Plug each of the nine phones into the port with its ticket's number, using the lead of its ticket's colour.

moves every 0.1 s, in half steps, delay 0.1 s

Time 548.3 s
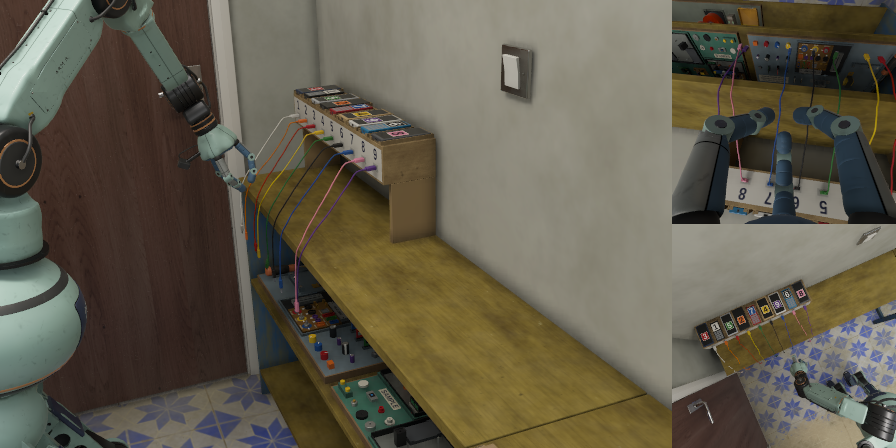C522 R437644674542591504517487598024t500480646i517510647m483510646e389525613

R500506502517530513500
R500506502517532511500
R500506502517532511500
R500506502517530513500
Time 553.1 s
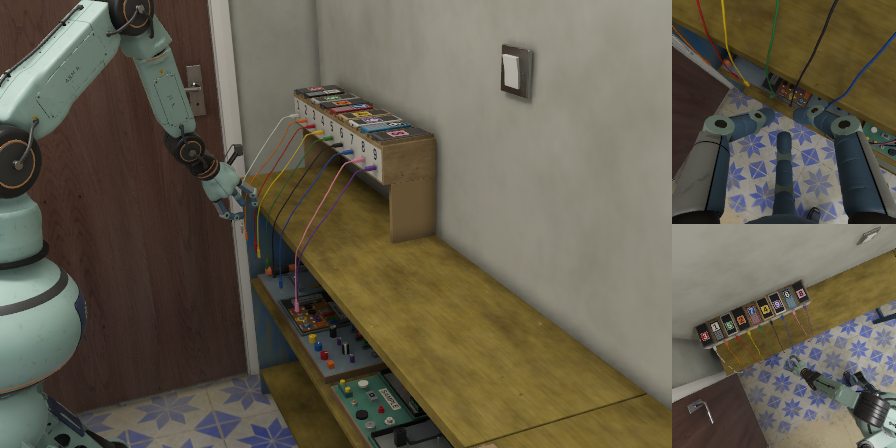C522 R436662682540579546533534412024t500480646i517510647m483510646e397534617

R500506502511534515500
R498506502511532513500
R498508504511532513500
R498508504513532513500
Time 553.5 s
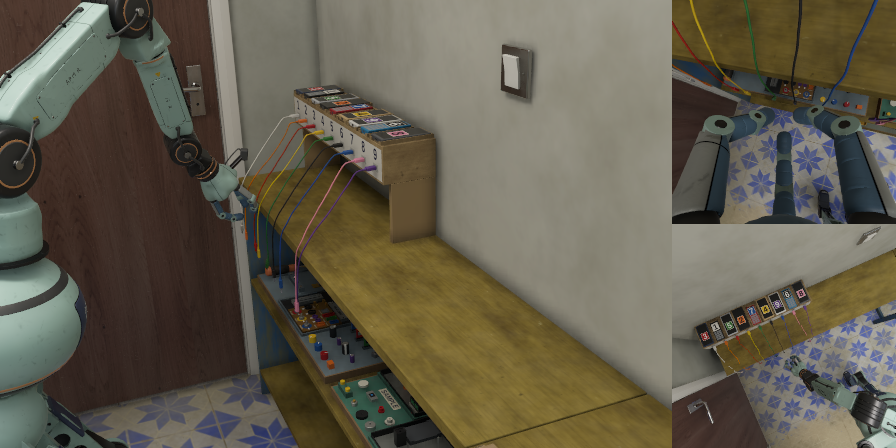C522 R435664683543580542506544410024t500480646i517510647m483510646e396535618

R500508504513532513500
R500506504511532513500
R498506504511534513500
R498506504513534513500
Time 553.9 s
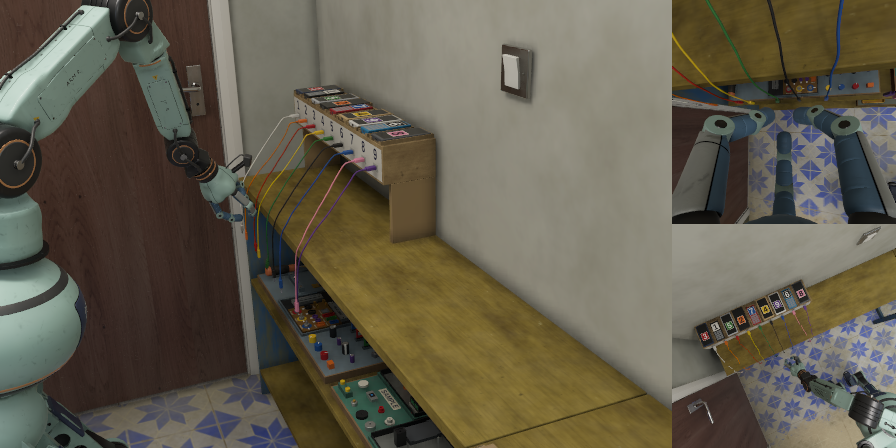C522 R435665683545581538480551416024t500480646i517510647m483510646e395537620

R498508504513532513500
R500508502513532513500
R500506502513532513500
R500506504513534511500
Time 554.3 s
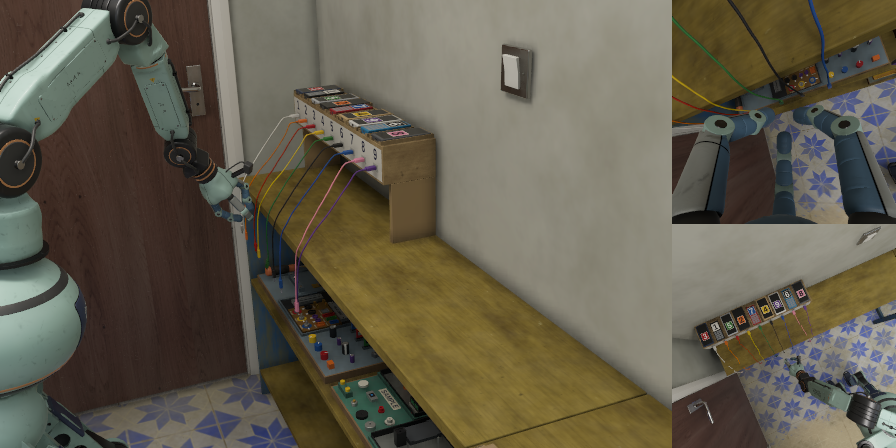C522 R435667684546582535455556430024t500480646i517510647m483510646e394539622

R498506504513532511500
R498508504513532511500
R500508504513532511500
R500508504513532511500
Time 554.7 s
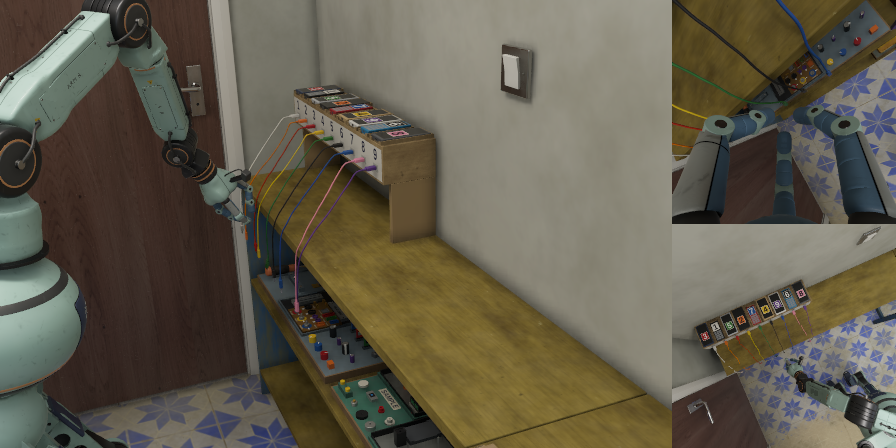C522 R435668685547582532435557449024t500480646i517510647m483510646e393541623

R498506504513534513500
R498504504513534513500
R500506502513532511500
R500508502513532509500
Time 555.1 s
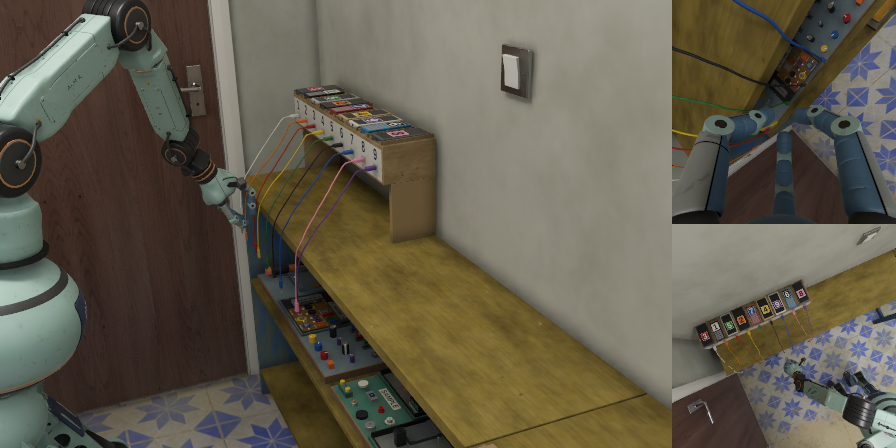C522 R435670685547584528420554473024t500480646i517510647m483510646e393542624

R500508504513534511500
R498506504513534511500
R500506504513532511500
R500506502513532511500
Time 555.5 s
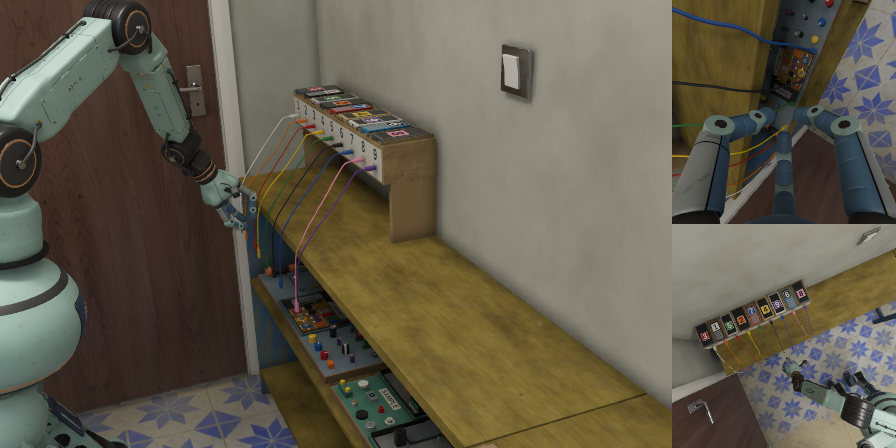C522 R435671686547585524413549499024t500480646i517510647m483510646e392544626

R500506502513534511500
R498506504513534511500
R498508504513532509500
R500506504513532509500
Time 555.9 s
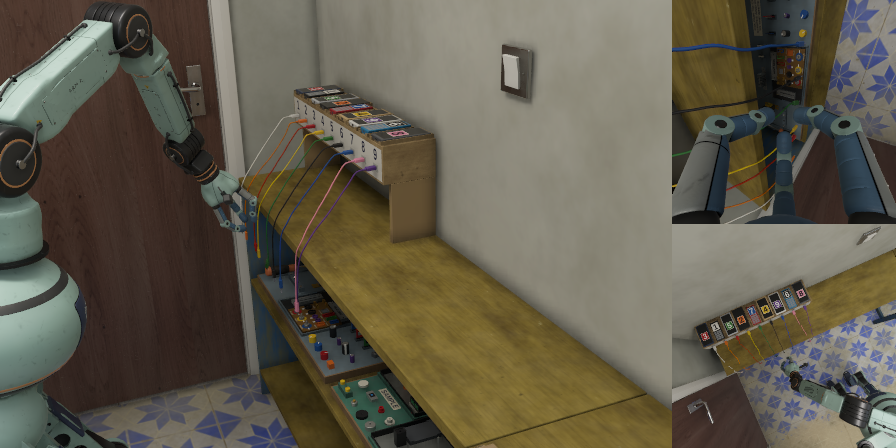C522 R435673686546586520412541526024t500480646i517510647m483510646e392546627

R500506504513534511500
R500506502513534511500
R500506502513530509500
R500506502511526507500
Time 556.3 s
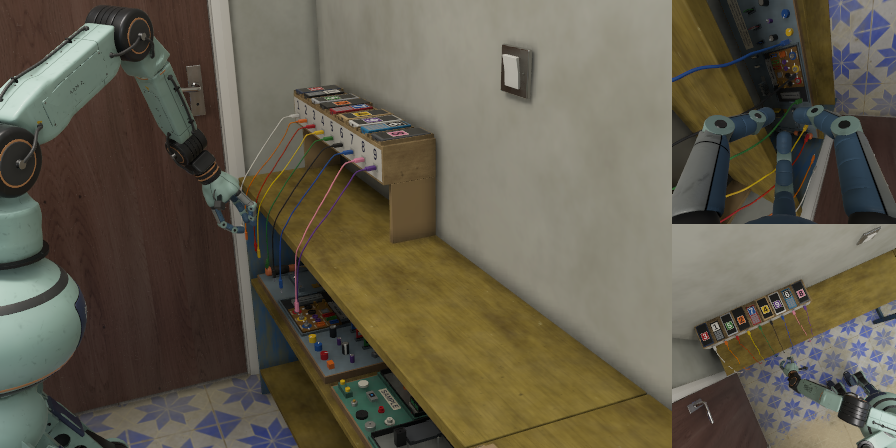C522 R435674687544588518419531550024t500480646i517510647m483510646e392547627

R500506502506518506500
R500506502
R500504502498494498500
R500504502494484494500
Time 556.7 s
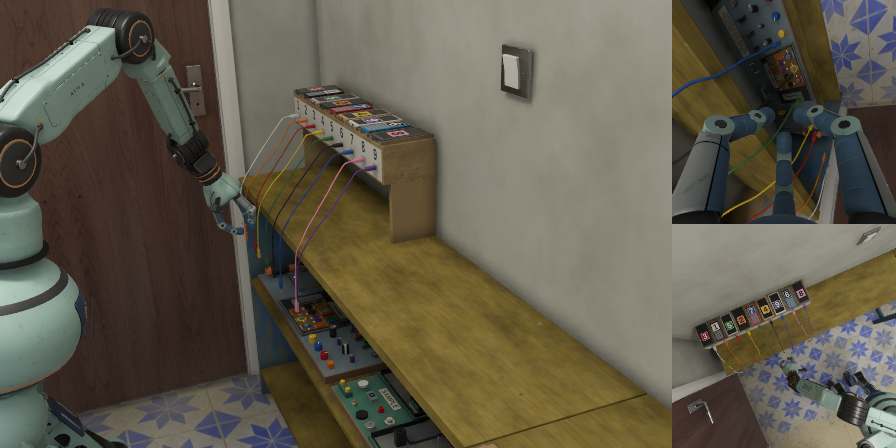C522 R435675687544588517422528556024t500480646i517510647m483510646e392549628

R500502500489474493500
R500502500487468491500
R500502500487466491500
R500504500487466491500
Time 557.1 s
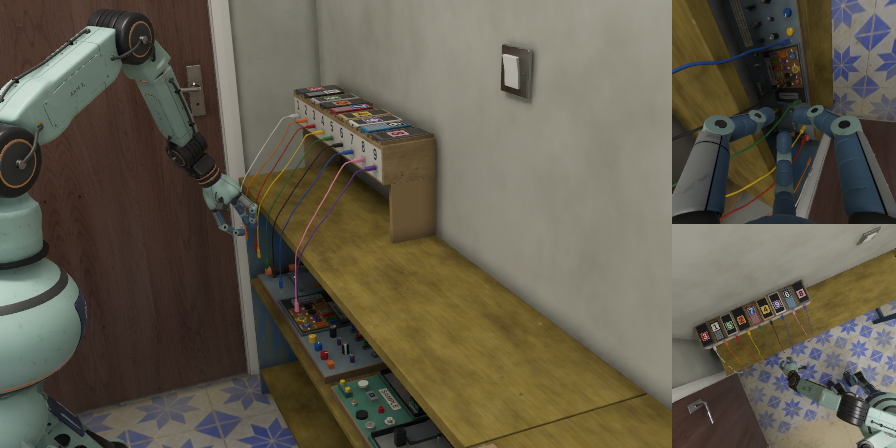C522 R435676688545587519414537535024t500480646i517510647m483510646e392549628

R500502500487466491500
R500504500487466489500
R502502500487466489500
R500502500487466489500
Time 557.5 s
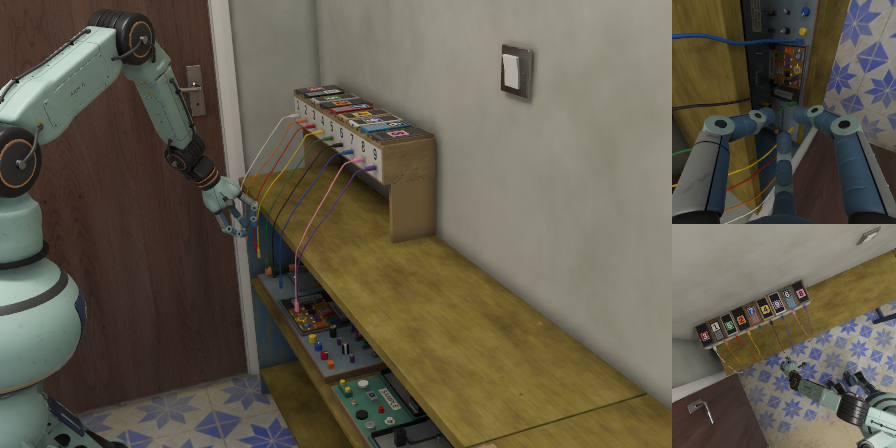C522 R435676688546586522411546508024t500480646i517510647m483510646e393549628

R500502500487466491500
R500504500485466491500
R502504500485468489500
R502504500487466489500
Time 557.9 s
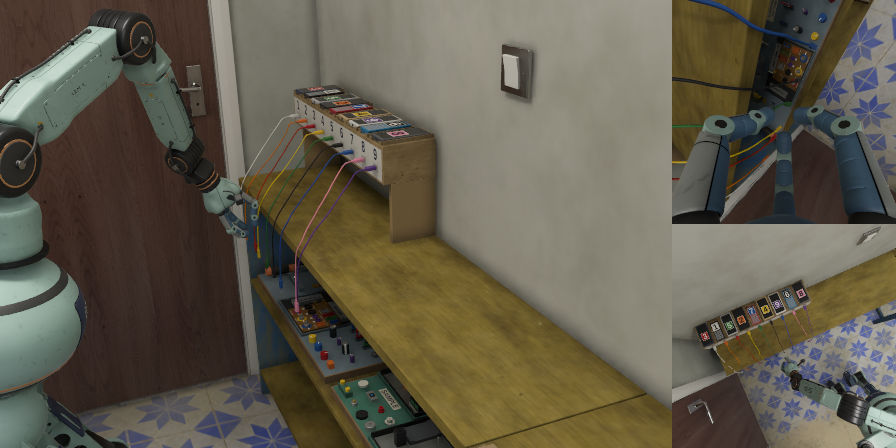C522 R435677688547585525416551481024t500480646i517510647m483510646e393549628

R502502500487466489500
R502502500487468489500
R500504500487468489500
R500504500487468489500
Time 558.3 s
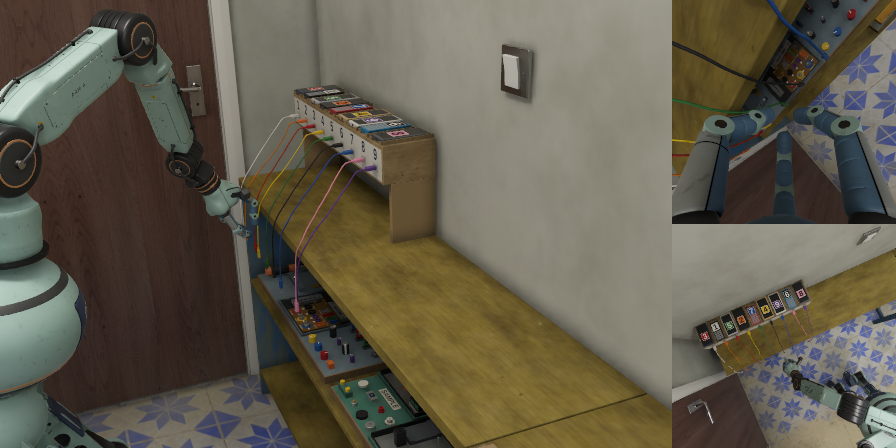C522 R435678688547584529429555457024t500480646i517510647m483510646e394549628

R500502500487466489500
R500502500487466489500
R500502500487466489500
R500504500487468489500
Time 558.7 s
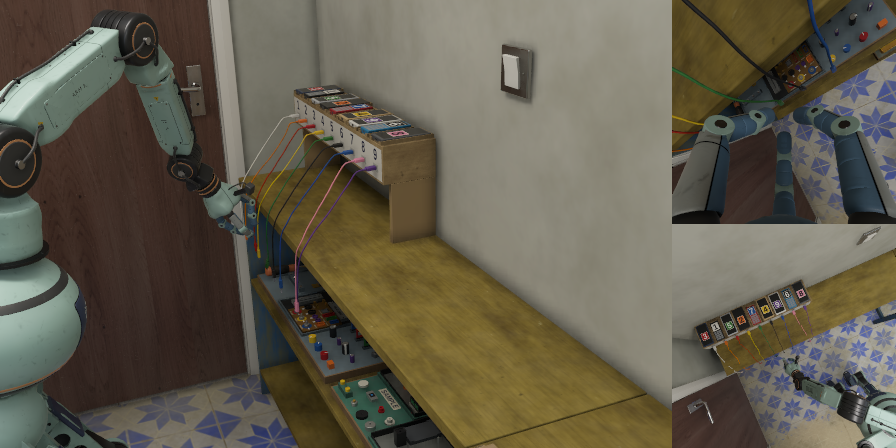C522 R435678688546583533447555435024t500480646i517510647m483510646e395549627

R502504500487468489500
R502502500487470491500
R500502500492480495500
R500500500
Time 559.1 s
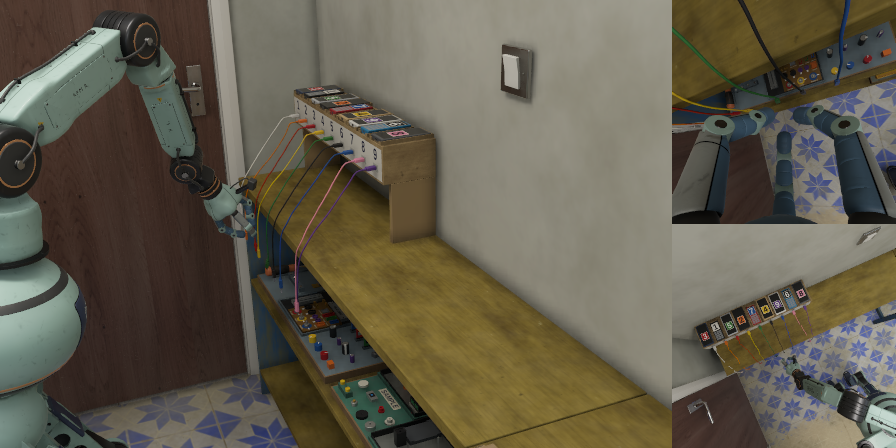C522 R435679688544583535466551421024t500480646i517510647m483510646e396550627

hold
hold
R502502500496486494500
R502502500491472489500
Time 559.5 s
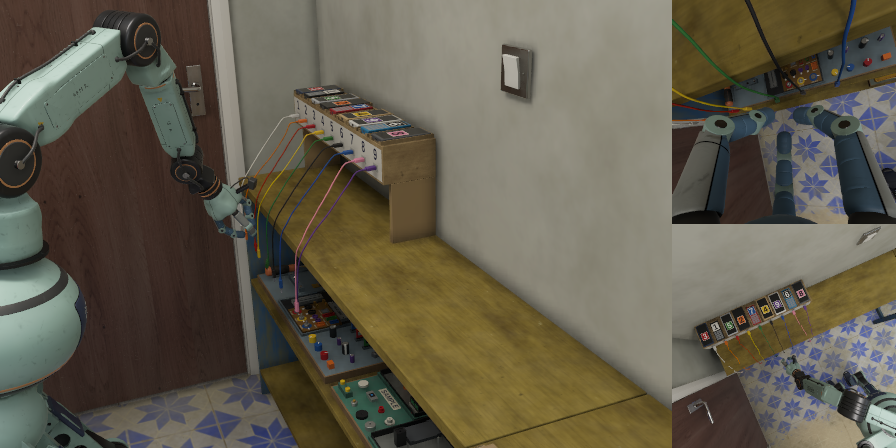C522 R436679688544582536470551419024t500480646i517510647m483510646e396550627

R500502500487468489500
R500502500487468489500
R502504500487466487500
R500504500489466487500
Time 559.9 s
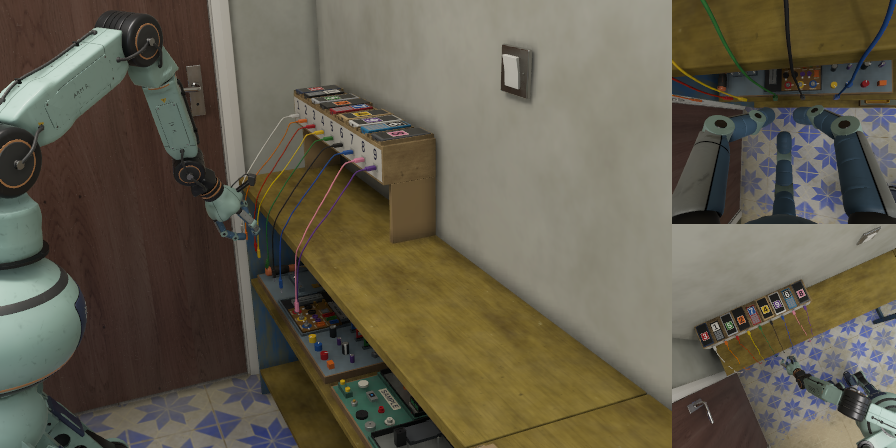C522 R436680688542582539496544410024t500480646i517510647m483510646e397550626

R500502500489468489500
R500502500487468489500
R502504500487468487500
R502504500489466487500
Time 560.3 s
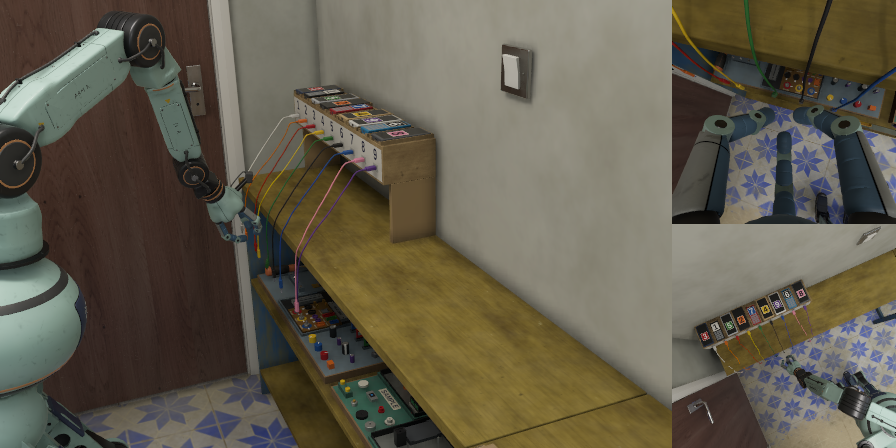C522 R436680688540582541522535409024t500480646i517510647m483510646e398550625

R502504498489466487500
R502502498489468487500
R500502500489468487500
R500502502489466487500
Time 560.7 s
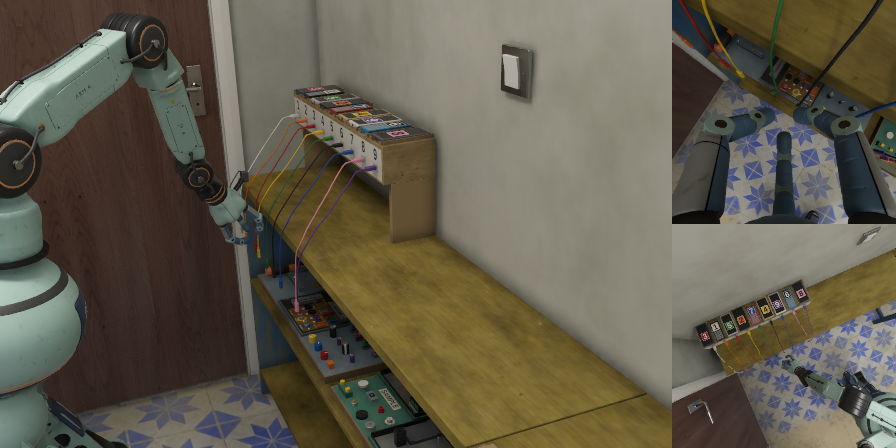C522 R436681688537582544548524415024t500480646i517510647m483510646e400550625

R502504500489468487500
R502504500489468489500
R502504500489470493500
R502502500488474499500
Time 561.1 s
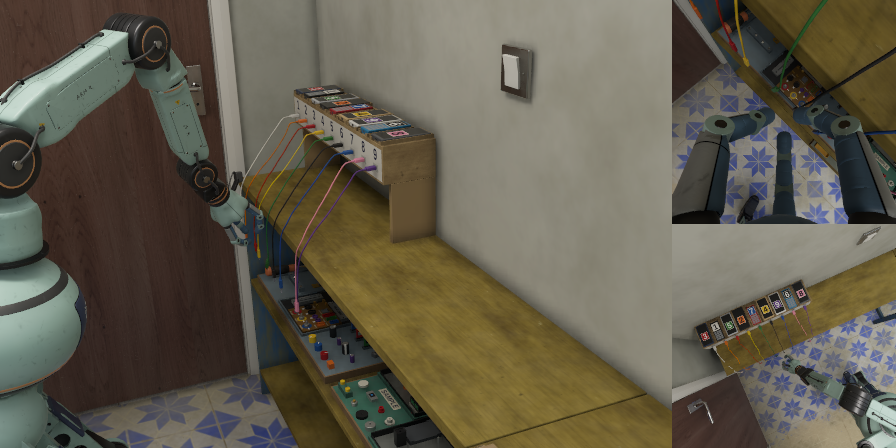C522 R436682688533582546568513428024t500480646i517510647m483510646e401551624

R502504502486480507500
R504504502485486513500
R504504502483490519500
R504504502483490523500
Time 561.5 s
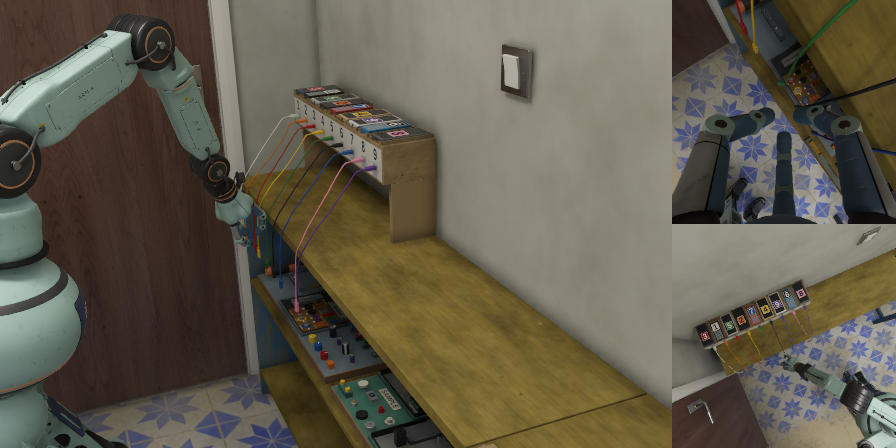C522 R436683688520589540575512435024t500480646i517510647m483510646e404551622

R504504502483488521500
R504504502485486515500
R502502502488480505500
R500502502492474499500
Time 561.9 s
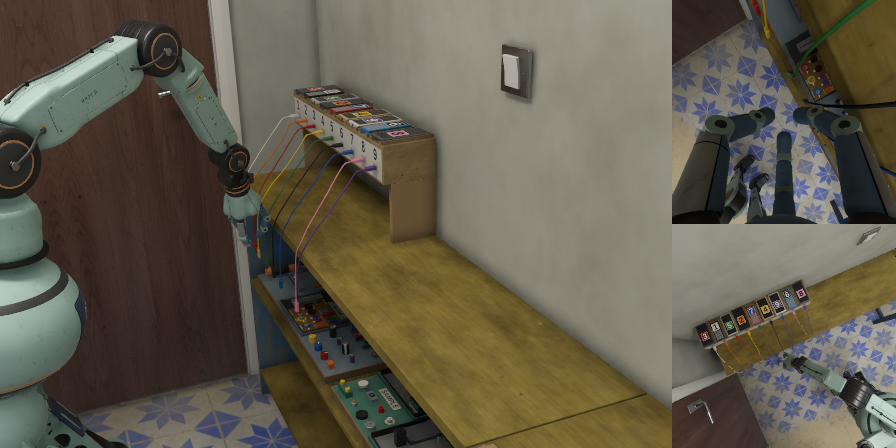C522 R437684688506595531581514443024t500480646i517510647m483510646e406555622

R500504502493468492500
R500504502493466488500
R500502500493466486500
R500502500493466486500
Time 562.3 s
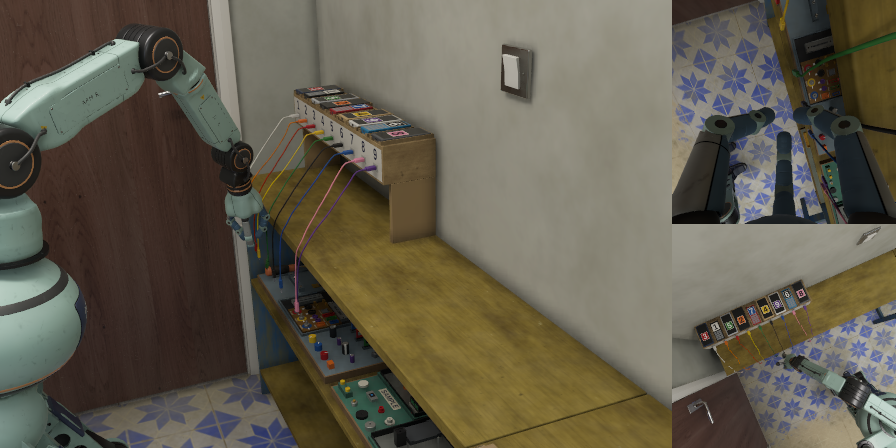C522 R437684688506596528593505464024t500480646i517510647m483510646e406556623

R500502502495466486500
R500502502495466486500
R500502500493466486500
R500502500493464486500
